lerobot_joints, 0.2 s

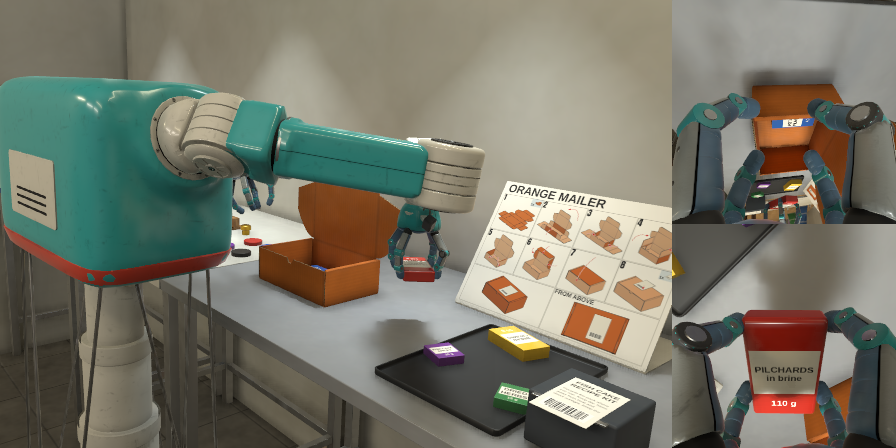R joints 57 66 -55 104 83 -90 -45, 449 -326 125, 0 0 -100, -5 100 0, 80, tips 0 -46 123, 48 0 123, 0 47 123, -46 0 123. L joints 46 44 -29 111 73 -97 -79, 454 183 166, 13 -34 -93, 73 66 -14, 56, tips 0 35 123, 35 0 123, 0 -35 123, -35 0 123. Torso joints 506. Base. Camera -454 -991 448, 70 68 -21, 71 -71 4
{"right_j1.pos": 57.2, "right_j2.pos": 66.1, "right_j3.pos": -55.2, "right_j4.pos": 104.4, "right_j5.pos": 82.7, "right_j6.pos": -90.1, "right_j7.pos": -44.8, "right_grip.pos": 63, "right_thumb_x.pos": 0.0, "right_thumb_y.pos": -46.0, "right_thumb_z.pos": 122.9, "right_index_x.pos": 47.5, "right_index_y.pos": 0.0, "right_index_z.pos": 123.0, "right_middle_x.pos": 0.0, "right_middle_y.pos": 47.1, "right_middle_z.pos": 122.9, "right_ring_x.pos": -46.5, "right_ring_y.pos": 0.0, "right_ring_z.pos": 122.9, "left_j1.pos": 45.6, "left_j2.pos": 43.6, "left_j3.pos": -28.7, "left_j4.pos": 110.5, "left_j5.pos": 73.1, "left_j6.pos": -97.0, "left_j7.pos": -79.1, "left_grip.pos": 45, "left_thumb_x.pos": 0.0, "left_thumb_y.pos": 34.9, "left_thumb_z.pos": 123.0, "left_index_x.pos": 35.2, "left_index_y.pos": 0.0, "left_index_z.pos": 122.8, "left_middle_x.pos": 0.0, "left_middle_y.pos": -34.9, "left_middle_z.pos": 123.0, "left_ring_x.pos": -35.2, "left_ring_y.pos": 0.0, "left_ring_z.pos": 123.1, "t1.pos": 505.6, "forward.pos": 0.0, "left.pos": 0.0, "turn_left.pos": 0.0}

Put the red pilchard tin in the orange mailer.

{"right_j1.pos": 60.5, "right_j2.pos": 59.3, "right_j3.pos": -56.7, "right_j4.pos": 104.2, "right_j5.pos": 81.3, "right_j6.pos": -92.1, "right_j7.pos": -30.5, "right_grip.pos": 51, "right_thumb_x.pos": 0.0, "right_thumb_y.pos": -9.9, "right_thumb_z.pos": 110.6, "right_index_x.pos": -4.2, "right_index_y.pos": 0.0, "right_index_z.pos": 100.4, "right_middle_x.pos": 0.0, "right_middle_y.pos": -3.5, "right_middle_z.pos": 100.3, "right_ring_x.pos": 4.0, "right_ring_y.pos": 0.0, "right_ring_z.pos": 100.6, "left_j1.pos": 45.1, "left_j2.pos": 43.5, "left_j3.pos": -28.9, "left_j4.pos": 110.4, "left_j5.pos": 72.7, "left_j6.pos": -96.6, "left_j7.pos": -79.4, "left_grip.pos": 45, "left_thumb_x.pos": 0.0, "left_thumb_y.pos": 34.7, "left_thumb_z.pos": 122.9, "left_index_x.pos": 35.9, "left_index_y.pos": 0.0, "left_index_z.pos": 123.2, "left_middle_x.pos": 0.0, "left_middle_y.pos": -35.3, "left_middle_z.pos": 122.6, "left_ring_x.pos": -34.9, "left_ring_y.pos": 0.0, "left_ring_z.pos": 123.0, "t1.pos": 509.8, "forward.pos": 0.0, "left.pos": 0.0, "turn_left.pos": 0.0}
